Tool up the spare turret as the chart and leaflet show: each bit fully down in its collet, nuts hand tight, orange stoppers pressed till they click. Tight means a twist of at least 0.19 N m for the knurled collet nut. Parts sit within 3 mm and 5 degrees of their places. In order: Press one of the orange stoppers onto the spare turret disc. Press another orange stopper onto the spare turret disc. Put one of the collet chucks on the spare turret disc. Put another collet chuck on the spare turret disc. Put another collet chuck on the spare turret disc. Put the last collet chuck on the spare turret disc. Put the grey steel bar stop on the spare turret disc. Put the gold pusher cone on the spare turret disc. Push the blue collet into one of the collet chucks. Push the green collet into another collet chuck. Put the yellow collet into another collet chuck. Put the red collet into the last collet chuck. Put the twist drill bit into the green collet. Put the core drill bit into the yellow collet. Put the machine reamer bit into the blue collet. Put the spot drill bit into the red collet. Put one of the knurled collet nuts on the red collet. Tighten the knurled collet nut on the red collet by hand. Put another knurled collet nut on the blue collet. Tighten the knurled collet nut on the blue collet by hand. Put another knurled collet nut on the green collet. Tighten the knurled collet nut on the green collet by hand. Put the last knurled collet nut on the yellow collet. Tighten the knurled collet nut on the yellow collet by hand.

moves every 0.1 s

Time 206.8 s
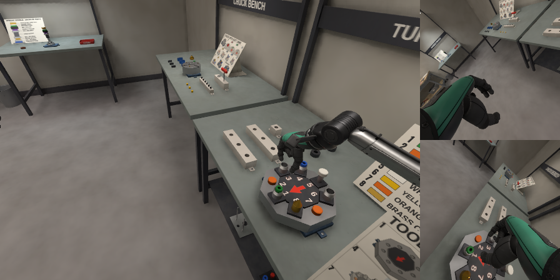C538 R558609363501600499469501595024t515519624i515574625m506543574r490540566l478540559e612568269 L388557332500600500510500401044t515483625i524424625m506424625r490459566l478461559e371534228 E494538

R500442500499502500500
R501442500500503500500
R503442499500503500500
R507443498499503500500
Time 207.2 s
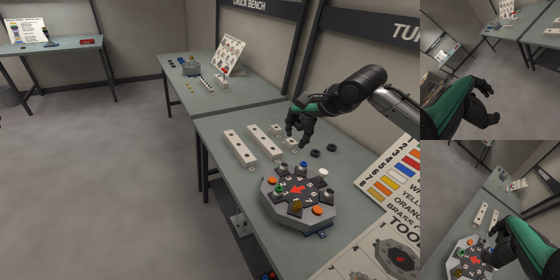C538 R559582362501600499473501596024t515519624i515574625m506543574r490540566l479539560e612562274 L388557332500600500510500401044t515483625i524424625m506424625r490459566l478461559e371534228 E494538

R514446495499503500500
R523450492500503500500
R533456489500504500500
R542464487500505500500e517477484
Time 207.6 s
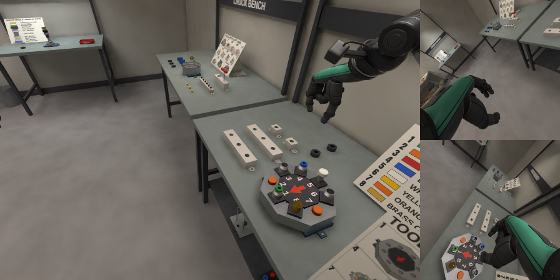C538 R568561359501600499478501598024t515519624i515574625m506543574r490540566l479539560e614555275 L388557332500600500510500401044t515483625i524424625m506424625r490459566l478461559e372534228 E494538

R548473484500506500500
R552482482500506500500
R552491482500506500500
R551496483500505500500
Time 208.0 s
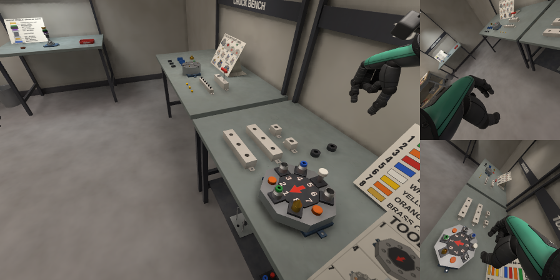C538 R588553352501600499486501599024t515519624i515574625m506543574r490540566l479539560e623544261 L388557332500600500510500401044t515483625i524424625m506424625r490459566l478461559e371534228 E494538

R548498484500504500500e514437447
R549498483500504500500
R553498481500506500500
R554499478500506500500
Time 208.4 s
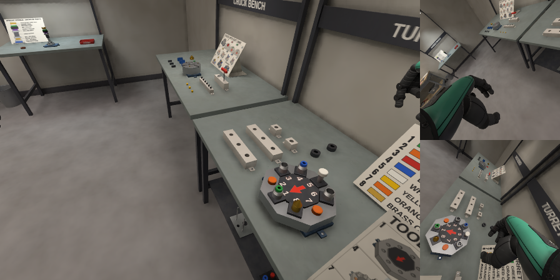C538 R609553345501600499493501600024t515519624i515574625m506543574r490540566l479539560e626520240 L388557332500600500510500401044t515483625i524424625m506424625r490459566l478461559e371534228 E494538

R554499476500505500500
R553500473500505500500
R551500471500505500500
R548500468500506500500
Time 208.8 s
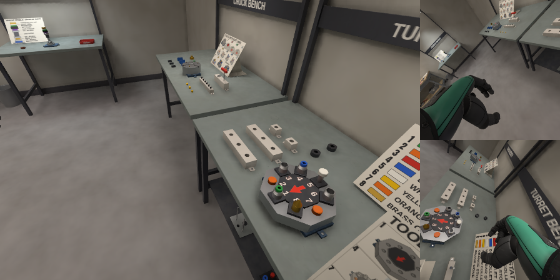C538 R631553334500600500501500600024t515519624i515574625m506543574r490540566l479539560e624513227 L388557332500600500510500401044t515483625i524424625m506424625r490459566l478461559e371534228 E494538

R546499466500505500500
R544499464499505500500
R542500461499505500500
R540500459499505500500
